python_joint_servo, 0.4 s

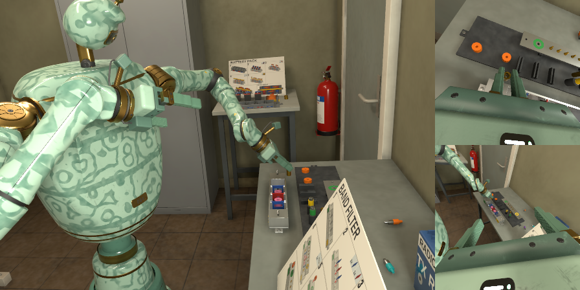R joints 64 46 -34 134 -108 69 -42, 377 -51 1277, 24 90 -36, 90 -8 42, 110. L joints -28 84 -5 123 30 -67 -64, 388 495 929, 59 37 -72, 54 -84 0, 15. Torso joints 390. Camera 879 -628 1469, -54 77 -34, 83 54 -10
right.servo_j([1.109, 0.806, -0.592, 2.341, -1.877, 1.205, -0.727])
right.gripper.move(0.110)
left.servo_j([-0.496, 1.467, -0.083, 2.148, 0.520, -1.177, -1.110])
left.gripper.move(0.015)
torso.move(0.390)

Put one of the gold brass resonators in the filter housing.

right.servo_j([1.108, 0.806, -0.594, 2.339, -1.877, 1.204, -0.729])
left.servo_j([-0.562, 1.407, -0.065, 2.287, 0.435, -1.235, -1.152])
left.gripper.move(0.011)
